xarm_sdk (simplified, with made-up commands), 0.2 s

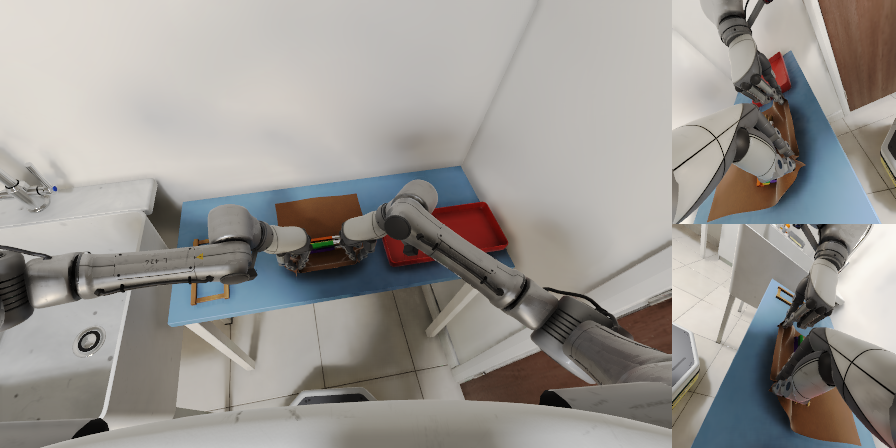R 499 -75 51, -1 -1 -100, 12 99 -1, 0, tips 17 41 135, 18 56 136, 7 48 68, -11 47 60. L 484 71 50, 0 0 -100, -33 94 0, 0, tips 17 -40 135, 22 -54 136, 7 -47 70, -11 -45 62. Base. Head -3 56. Camera 126 -4 754, 56 -3 -83, -5 -100 0
right.set_servo_cartesian([499.3, -74.6, 51.3, -179.6, -0.3, 172.9])
right.set_gripper_position(0)
right.move_thumb(16.8, 40.7, 135.1)
right.move_index(18.4, 55.7, 135.8)
right.move_middle(6.7, 48.3, 67.8)
right.move_ring(-10.9, 46.8, 60.2)
left.set_servo_cartesian([483.9, 71.4, 50.0, -180.0, 0.2, -160.8])
left.set_gripper_position(0)
left.move_thumb(16.7, -39.6, 134.6)
left.move_index(21.7, -54.4, 135.6)
left.move_middle(7.1, -47.0, 70.2)
left.move_ring(-10.8, -44.5, 62.0)
base.move(0.0, 0.0, 0.0)
head.move(-3.1, 55.9)

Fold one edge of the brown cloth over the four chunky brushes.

right.set_servo_cartesian([499.3, -73.4, 50.4, -179.6, -0.3, 172.9])
right.move_thumb(18.8, 58.6, 129.0)
right.move_index(20.7, 40.0, 129.7)
right.move_middle(6.7, 48.1, 67.5)
left.set_servo_cartesian([484.0, 71.4, 49.8, -180.0, 0.1, -160.8])
left.set_gripper_position(4)
left.move_thumb(18.6, -56.0, 128.7)
left.move_index(21.1, -38.8, 129.2)
left.move_middle(7.1, -48.0, 68.0)
left.move_ring(-10.8, -45.0, 60.9)
base.move(0.1, 0.0, 0.0)
head.move(-3.0, 55.9)
